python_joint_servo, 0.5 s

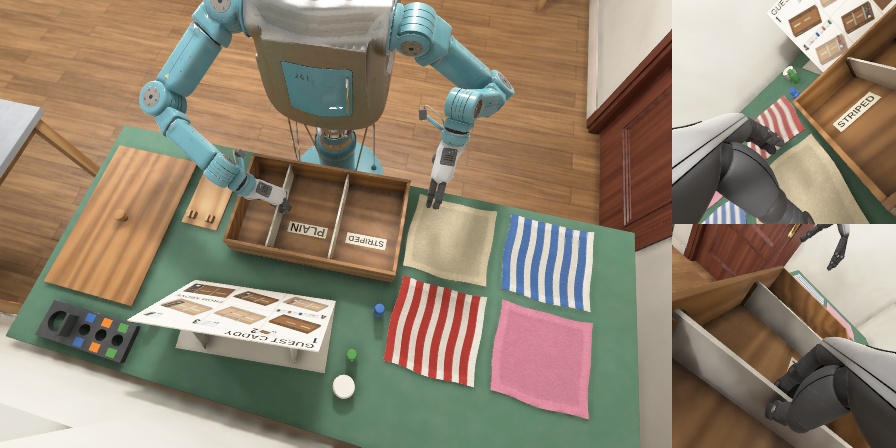R joints 67 37 -74 98 87 -56 -35, 454 -60 63, -1 5 -100, 7 100 5, 2, tips 16 36 125, 23 53 126, 4 55 125. L joints -4 51 29 144 55 -95 27, 364 363 180, 0 0 -100, -100 0 0, 96, tips 15 12 123, 21 -106 124, 4 -106 125. Torso joints 293. Base. Camera 862 242 1063, -36 -12 -93, -21 98 -4
right.servo_j([1.161, 0.639, -1.287, 1.719, 1.515, -0.976, -0.602])
right.gripper.move(0.002)
right.move_thumb(0.016, 0.036, 0.125)
right.move_index(0.023, 0.053, 0.126)
right.move_middle(0.004, 0.055, 0.125)
left.servo_j([-0.063, 0.891, 0.500, 2.510, 0.954, -1.666, 0.469])
left.gripper.move(0.096)
left.move_thumb(0.015, 0.012, 0.123)
left.move_index(0.021, -0.106, 0.124)
left.move_middle(0.004, -0.106, 0.125)
torso.move(0.293)
base.move(0.000, 0.000, 0.000)

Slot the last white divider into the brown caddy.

right.servo_j([1.160, 0.639, -1.287, 1.720, 1.515, -0.976, -0.601])
right.gripper.move(0.028)
right.move_thumb(0.015, 0.024, 0.124)
right.move_index(0.021, 0.071, 0.124)
right.move_middle(0.004, 0.067, 0.125)
